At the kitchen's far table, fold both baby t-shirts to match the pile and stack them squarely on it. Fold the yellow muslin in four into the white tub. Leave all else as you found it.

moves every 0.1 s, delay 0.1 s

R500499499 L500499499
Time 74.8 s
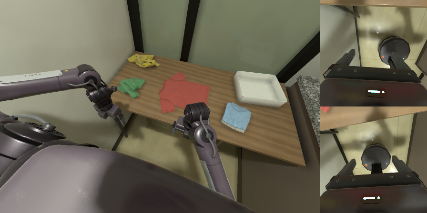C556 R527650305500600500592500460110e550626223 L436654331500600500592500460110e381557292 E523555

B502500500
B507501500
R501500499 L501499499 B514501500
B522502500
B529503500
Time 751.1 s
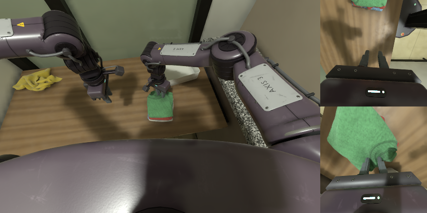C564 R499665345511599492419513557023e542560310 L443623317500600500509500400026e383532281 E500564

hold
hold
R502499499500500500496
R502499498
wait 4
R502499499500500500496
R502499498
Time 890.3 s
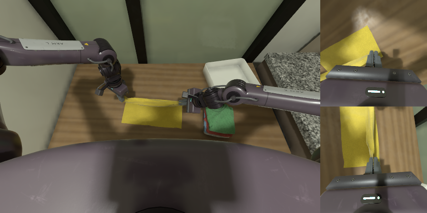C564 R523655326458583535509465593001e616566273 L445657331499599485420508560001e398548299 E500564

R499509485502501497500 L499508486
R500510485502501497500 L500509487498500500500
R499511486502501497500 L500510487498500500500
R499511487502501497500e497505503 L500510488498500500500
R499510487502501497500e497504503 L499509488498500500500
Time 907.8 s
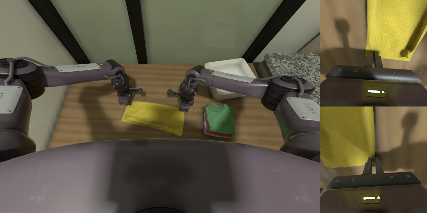C564 R530682331500600498518502598005e587582296 L450682341500600500482500402004e404570300 E500564

L500502498500500500495
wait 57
L500500499500500500512
hold
L500500499
R501503497 L500499498500500500532
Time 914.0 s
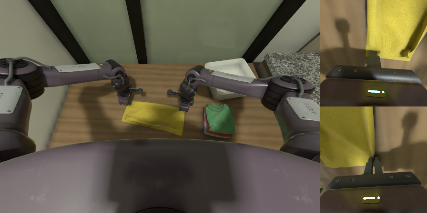C564 R530682331500600498518502598005e587582295 L450682341500600500482500402001e404570300 E500564

L500498499
L500497500
hold
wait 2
R500503497500500500500 L500500500
L500502500
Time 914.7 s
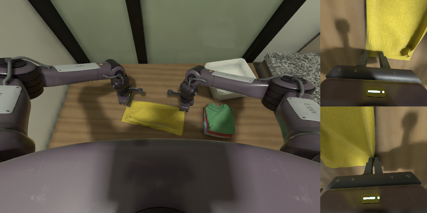C564 R531682330500600498518502598005e587582295 L450681341500600500482500402032e404569299 E500564

hold
L500501499
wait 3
L500501499
L500502499
hold
L500503499
hold
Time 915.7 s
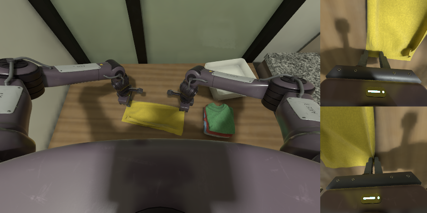C564 R530682331500600499518501598005e587582296 L450682341500600500482500402032e404570300 E500564

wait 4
L500503499500500499500
hold
hold
L500503499500500500495
hold
hold
hold
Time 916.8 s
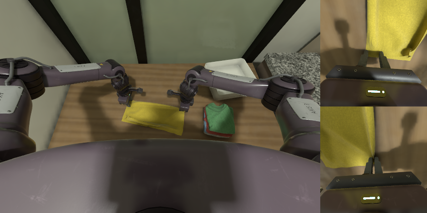C564 R530682331500600499518501598005e587582296 L450682341500600500482500402032e405570300 E500564

hold
L500502498
L500503498500500500496
hold
L500503499500500500495
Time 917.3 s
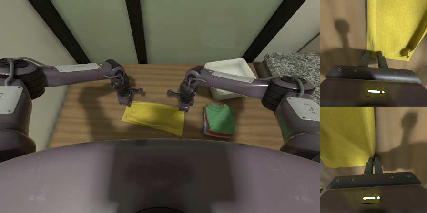C564 R530682331500600499518501598005e587582295 L450682341500600500482500402024e405570300 E500564

hold
L500503498500500500495
hold
L500503498500500500496
hold
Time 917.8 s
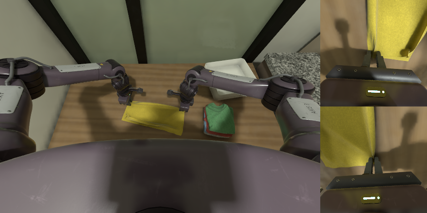C564 R530682331500600499518501598005e587582295 L450682341500600500482500402015e405570300 E500564

L499503498500500500496
hold
L499504498500500500497
hold
hold
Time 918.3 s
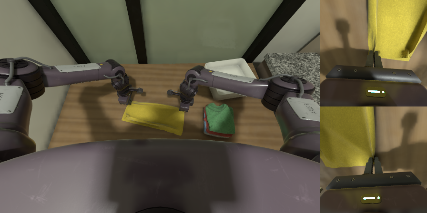C564 R530682331500600499518501598005e587582295 L450682341500600500482500402002e404570300 E500564

L499503497
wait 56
R501497498500498500500 L499498497499498500500
R501491498501497500500 L499492497499496500500
R500486499502497501495 L500486499
R500484499502497501500 L500484499501498499500
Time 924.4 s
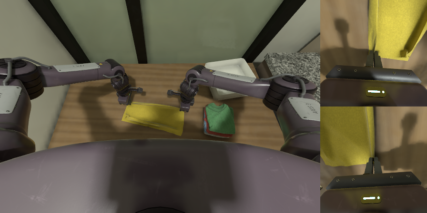C564 R531679330500600499515501599003e589580294 L450680340500600499485499401002e403568299 E500564

R500483499501498501500 L500483498501498499500
R499481499501499501500 L500481499501499499500
R499480500502500502500 L500480500501500498500
R500485500 L500485499501500498500
hold
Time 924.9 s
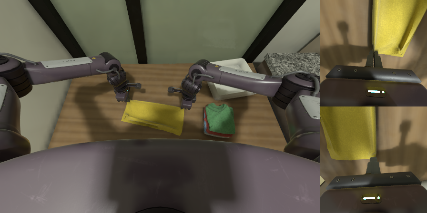C564 R530671330498600502513498599000e592577294 L450671340503600501487502401002e399565297 E500564

hold
R500500499
hold
R500500499500500500530 L500499499
R499503499499501499500
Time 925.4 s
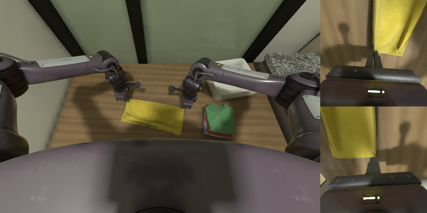C564 R530669330497600502513498599000e593576294 L450669340503600502487502401002e398564297 E500564

R498506498498503499500
R498508498498503499500
R498510498498503499524
R498511498498502499500
R499512498
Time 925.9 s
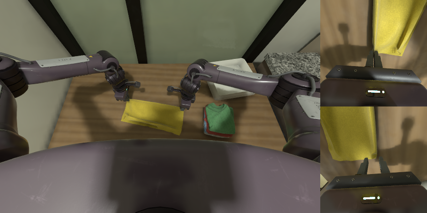C564 R529673330499600499518501598034e589579295 L450669341503600502487502401002e398564297 E500564

R499513499
R500513499
R500510499
R500507499
hold
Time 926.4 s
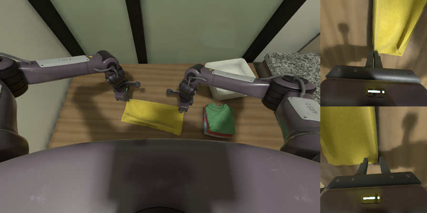C564 R529680330500600498518502598034e587582295 L450669341503600502487502401002e398564297 E500564

hold
hold
R500500499
R500501499
R500502499
R500503499
